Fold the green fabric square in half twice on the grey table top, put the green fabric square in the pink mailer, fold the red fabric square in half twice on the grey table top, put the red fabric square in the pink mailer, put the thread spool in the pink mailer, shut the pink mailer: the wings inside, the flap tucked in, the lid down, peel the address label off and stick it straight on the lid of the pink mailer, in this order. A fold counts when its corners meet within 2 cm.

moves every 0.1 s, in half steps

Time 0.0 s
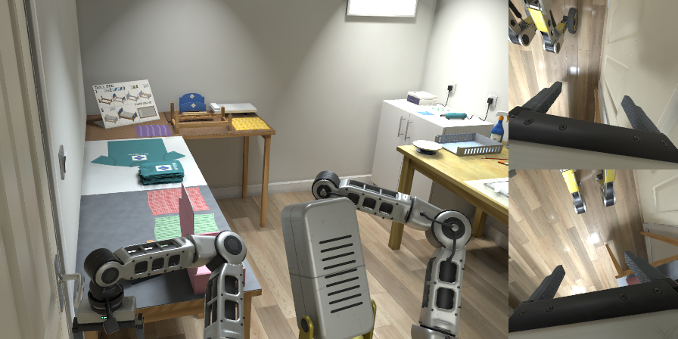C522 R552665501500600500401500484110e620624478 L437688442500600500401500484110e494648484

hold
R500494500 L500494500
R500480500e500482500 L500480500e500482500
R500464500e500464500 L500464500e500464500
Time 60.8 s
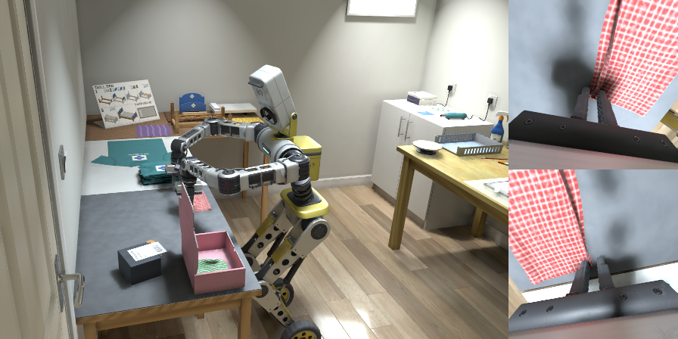C522 R420736759494600497406493466016e456674824 L440737707494600497593507535016e488677652

R500452500 L503468501498506501500
R502458499 L508458502496514500500
R504472491502508499500 L522456506492530502500
R510488478501520497500 L534460510488548503503
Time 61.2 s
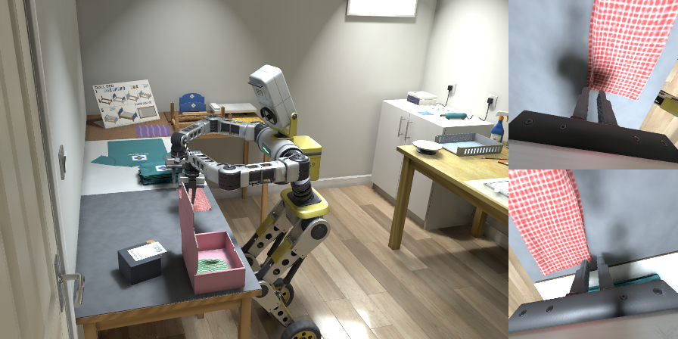C522 R420727758494600498405494470016e456671824 L443727708492599494598509518016e488672652

R518492457501538497500 L544472511481566504500
R528488437502554496504e478488448 L551480516477576504504e500484500
R534486420502568496500e473486430 L556484516477582504500e501470502
R539486409501578495504e476488421 L555484518477582504505e501462502
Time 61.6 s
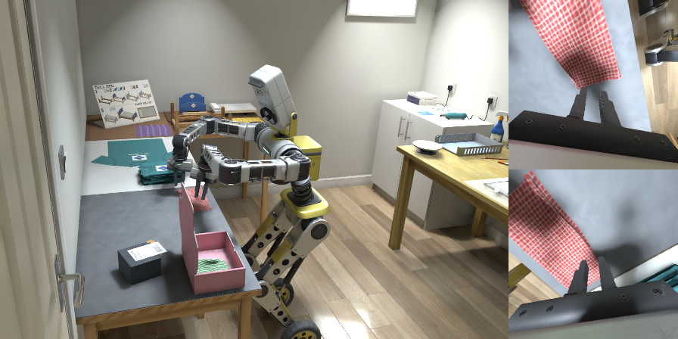C522 R425725745496600501400496506020e452669813 L453723711483598486594512467023e488666651

R542484406501582495500 L555482518477582504500e502464503
R542484406503582493504 L555484518479582503504
R542484406501582495500 L550484517480574502500
R542484406502582496504 L542488517483562503504
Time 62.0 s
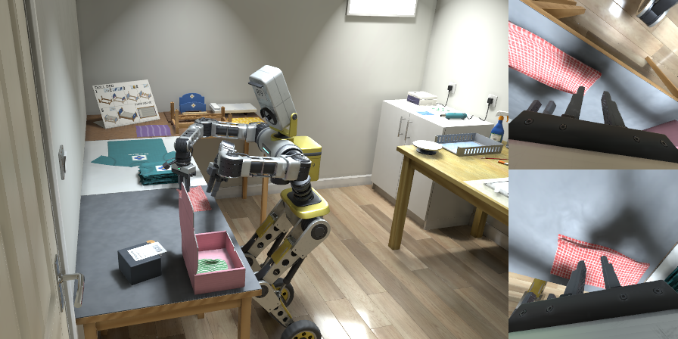C522 R436721722503600503427500568032e448667793 L466719715469594485553503415036e489659652

R538486415502574496500 L530492512488544503500
R533488427502564496504 L517496506494526501500
R523490449501546497500 L507498503497512499500
R512494470499526498500
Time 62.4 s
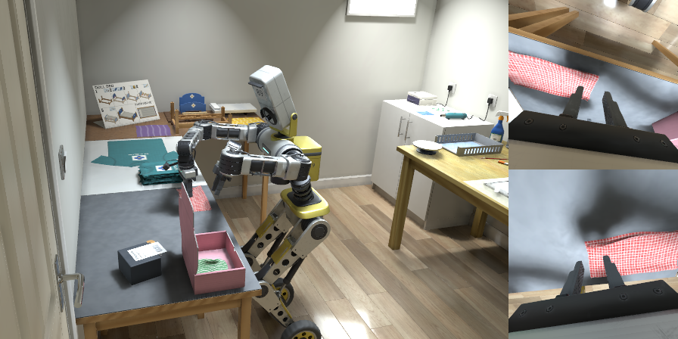C522 R442718708507600503461500592036e449666778 L469718717465593486536500407036e489657653

R505498485499512498500
L500500500500500500500
hold
hold
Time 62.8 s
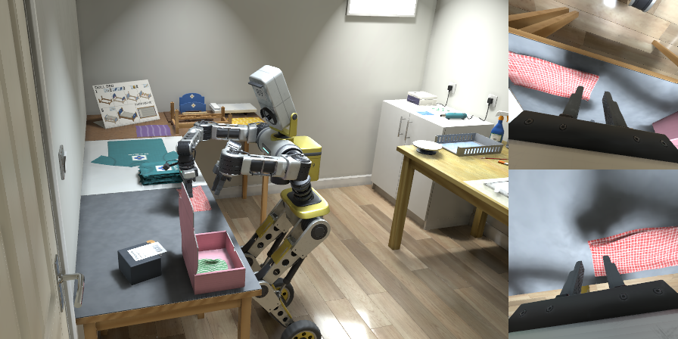C522 R442718707507600503464500593036e449666776 L469718717465593486536500407036e489657653

R501514502501502502500 L493514497
R503532501 L486530492503502501500
R503554501504504502500 L475554489505506501500
R503568501505506501500 L471568487507506503500
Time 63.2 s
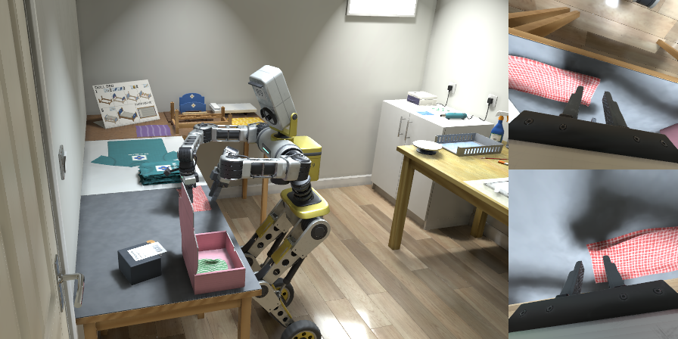C522 R443727707506600505466498594036e449669776 L465727715464593489534502406036e489661651

R503568501505506501500 L477566488504504502500
R503556501 L487552494503504501500
R503536501 L493534497
R500522500 L497518499
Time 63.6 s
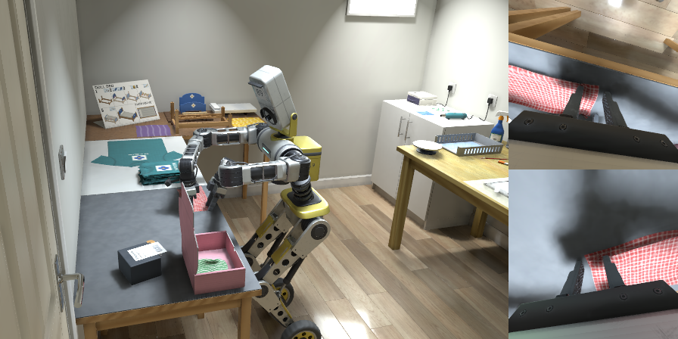C522 R443737707506600506468496595036e449675775 L463737714464593492532504405036e490668648

L500508500
R500504500500500500491 L500506500500500500491
R499504503 L499506505
R498504508500500500487 L496506509500500500489
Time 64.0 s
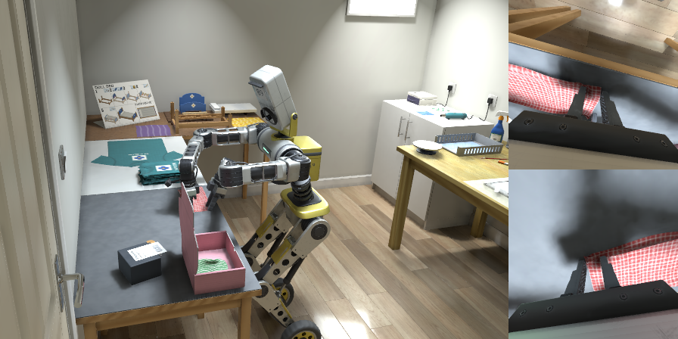C522 R443737707505600506468496595018e449675775 L462737714463593492532504405018e490668649

R495504512 L497506511
R495506512502500499491 L499506510500500500491
R495506512 L497508511
R495506512 L496508509501500497495
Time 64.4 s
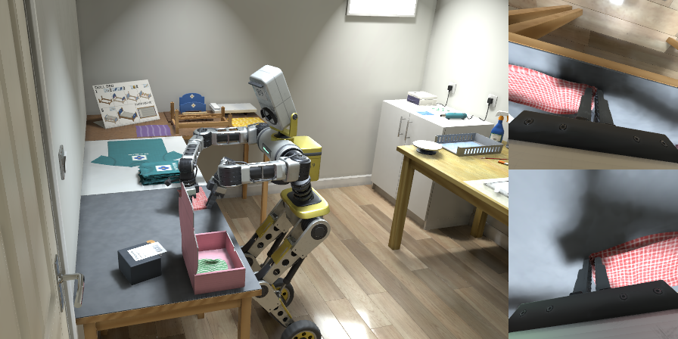C522 R443737709505600506468496595008e449675777 L462737716462592491532504405008e489669651

R495506515 L497508511
R495506512 L497508511
R496506509
R497506507500500500495 L500508504
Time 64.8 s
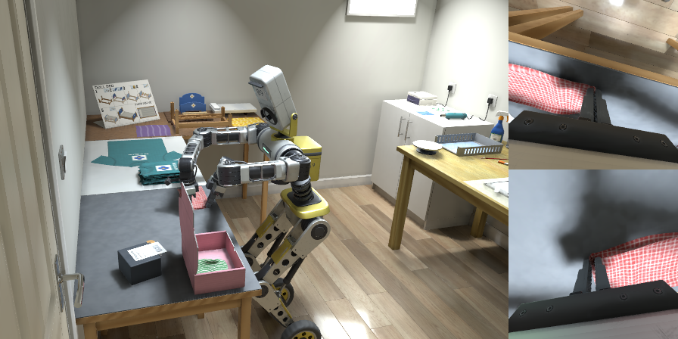C522 R442737711505600506468496595008e448675778 L461737718463593492532504405002e488669652

R498506504
hold
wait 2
R498498501499500498490 L502502499499500498500
R498490501 L502492499
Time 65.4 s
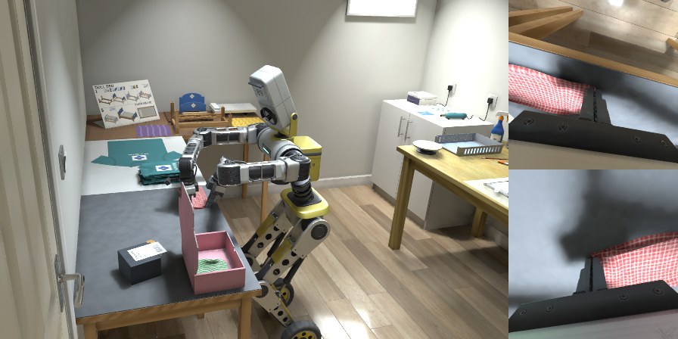C522 R442737711506600506468497595002e448675779 L461736718463593491532504405002e488669653

R501470497496502498500 L502474496496500498500
R502452492495500499500 L505456492493500497500
R503440486495500499500 L505444488495500499500
R506436483 L504438484
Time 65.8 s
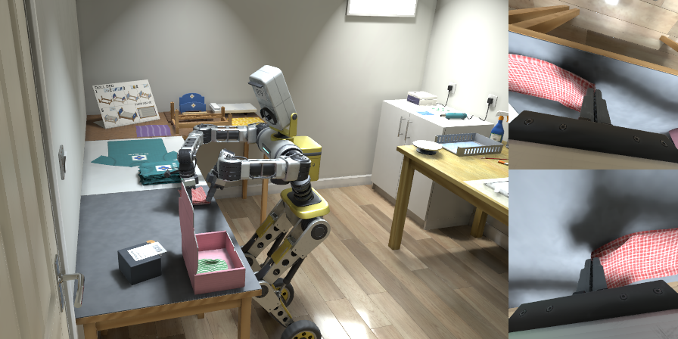C522 R442726709507600502469500595002e448671779 L462726716464593488532500405002e488663652

R507432480 L508432482
R506430478 L508430479
R507432480 L507432480
R507436480 L508436482
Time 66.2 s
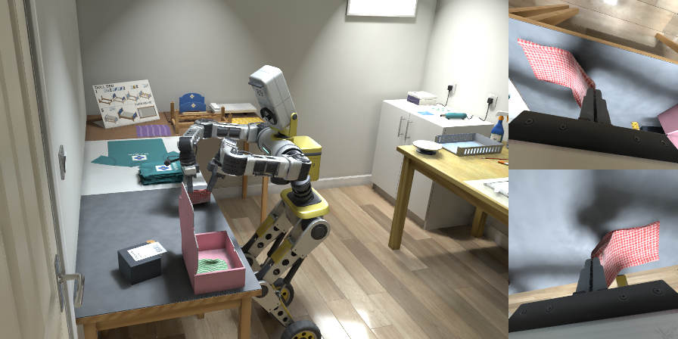C522 R444711705507600502469500595002e449664775 L463711711464593488532500405002e493655647

R503452486 L505452485
R502470492 L504470491
R500488496
hold
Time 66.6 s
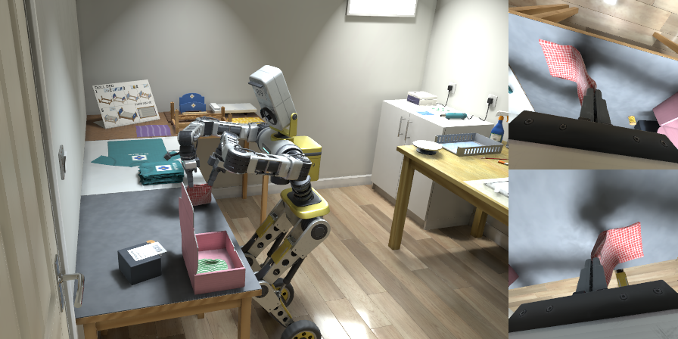C522 R444705703507600502468500595002e450660772 L464706709464593488532500405002e495651645

L500500500
R500500500
L501500502
R498504508500498500500 L499504510500498500500
R495510519500496500500 L494510522500496500500
R492520533500494500500 L490518541499494498500
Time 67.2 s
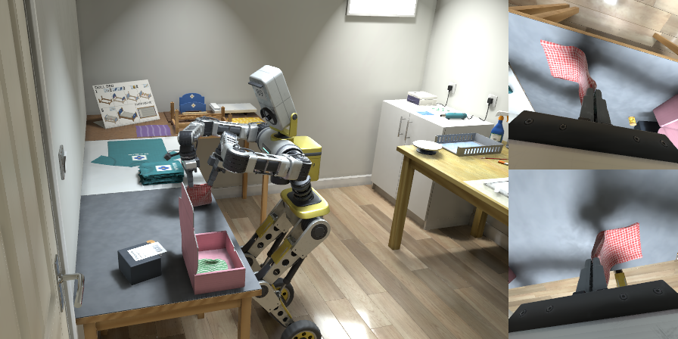C522 R444706705507600503467500594002e450660774 L463707712465593488533500406002e493652647

R490526546500492500500 L485526558499492498500
R489532553500490500500 L482532567500490500500
R488534554500490500500 L482536567501490502500
R485542553 L481542562
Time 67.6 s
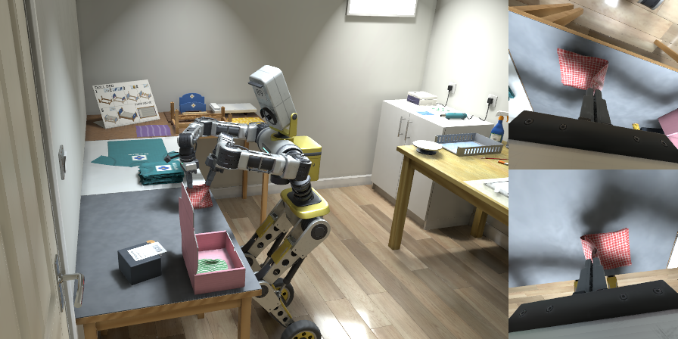C522 R442713715507600503461500592002e448664785 L460713725466593484540499408002e486655662

R481550551500498500500 L480548556500498500500
R479552547 L480552552
R480552544 L481554546
R481552539 L482552541
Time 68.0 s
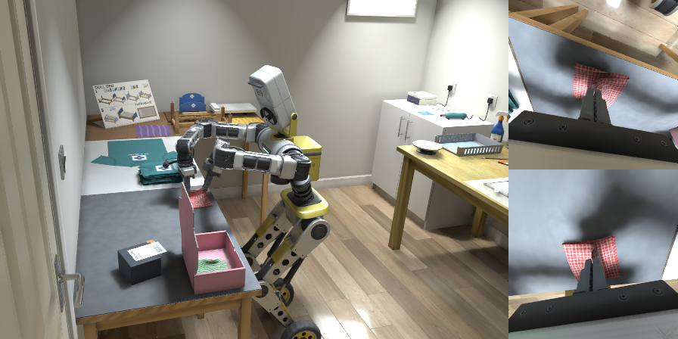C522 R438723725507600503460500592002e448670795 L456723735466593484541499409002e482661675

R484548535 L484548535
R489542528 L489542528
R491536520 L491534520
R494526510 L495524512
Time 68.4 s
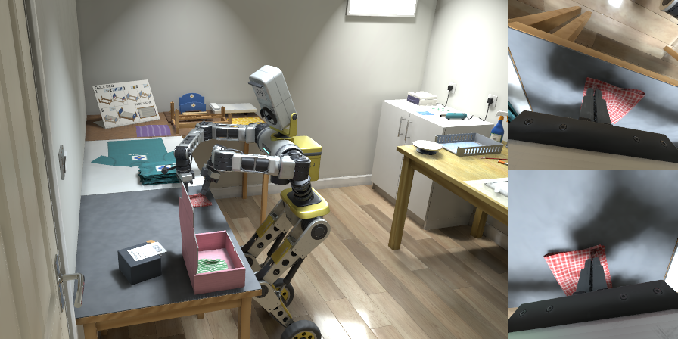C522 R435733732507600503460500592002e449674801 L453733742466593484541499409002e481667682

R496514505 L497512507
R499506503 L499506503
R498502501500500500513 L501504502500500500513
R500500500 L500502500
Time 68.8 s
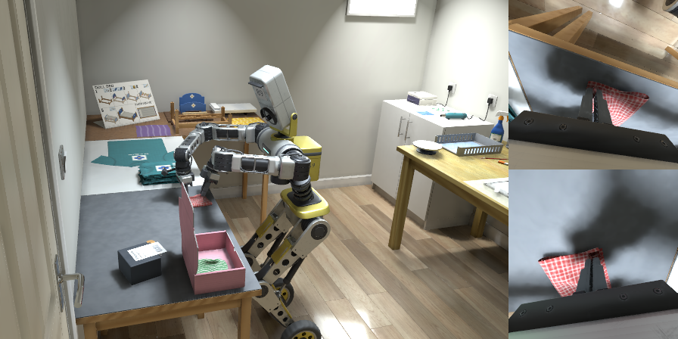C522 R435735733507600503460500592002e449675801 L452735744466593484541499409005e481667683

R500498500 L499498498
L500498500
R498500504 L499500503
R494500513 L496498509
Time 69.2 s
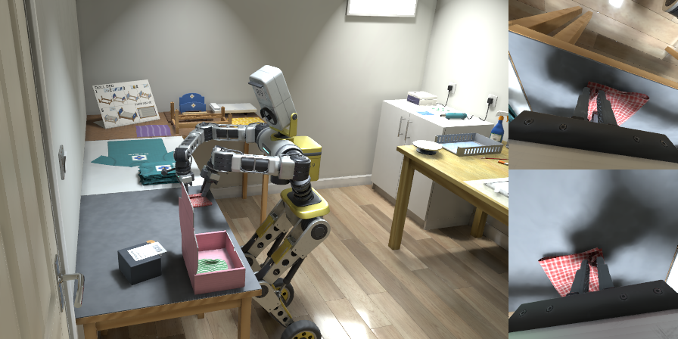C522 R434735733507600503460500592015e449675801 L452735744466593484541499409015e481667683

R492500521500500500506 L493496516500500500506
R490502527 L492494518
R488504526 L492494514500500500496
R491506517500500500493 L496496509
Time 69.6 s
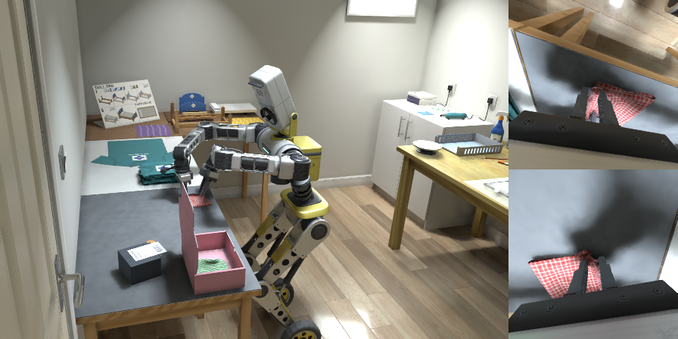C522 R432736739507600503460500592021e450675806 L451734747466593484541499409016e481667687

R497506507 L498500504
R501504502500500500492
hold
R500500500500500500510
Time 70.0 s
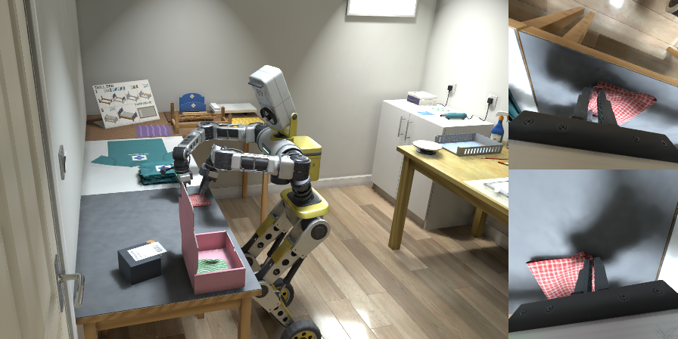C522 R432736739507600503460500592006e450675806 L450734748466593484541499409016e482667687

hold
hold
hold
hold
R500492500 L500486500
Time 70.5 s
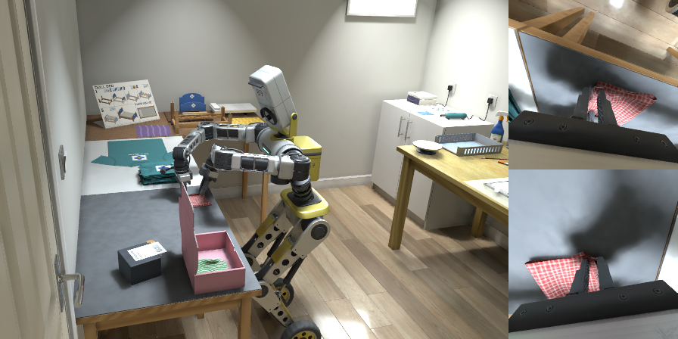C522 R432736740507600503460500592016e450675806 L450734748466593484541499409016e481667687

R498482501 L502472499
R499468505e500480504 L502468499
R497456514498500501500e503472517 L499470498
R489448532498502504500 L499482498
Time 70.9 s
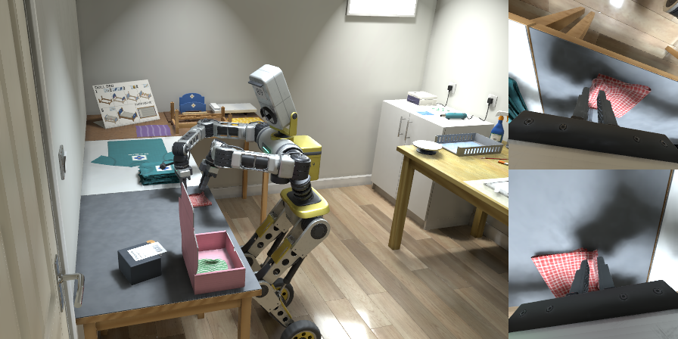C522 R431730741506600502460500592016e450671808 L450728747466593484541499409016e482664686

R482446552499504505504 L501494497502500499500
R473446572498504508500 L499494491504500495500
R469448586496506509505 L499488479506500490500
R469450593496506509500 L502480460508500479500
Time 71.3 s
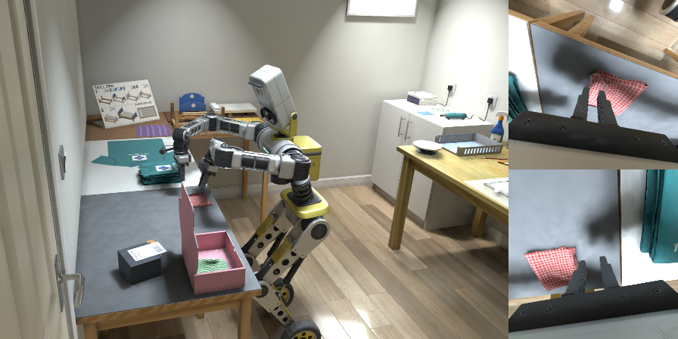C522 R426718756500600500463500593025e455667822 L450726745470594486541500409016e482663683

R467450594497506511505 L501470439514500469507
R466450592497506511500 L500460421518500459500
R468452591497506511505 L500454414520500456507
R470456583496506509500 L501456420519500458500
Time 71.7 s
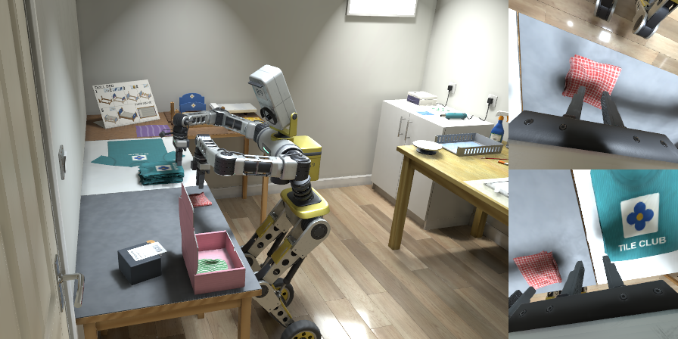C522 R419707776492600497467500595035e465665836 L451717729497600499541500409030e484664665

R475462571498504508505 L500460430517500462506
R481474551499504505500 L501472451511500472500
R489486532499502503500 L502484471507500484500
R495494515 L502494487502500492500
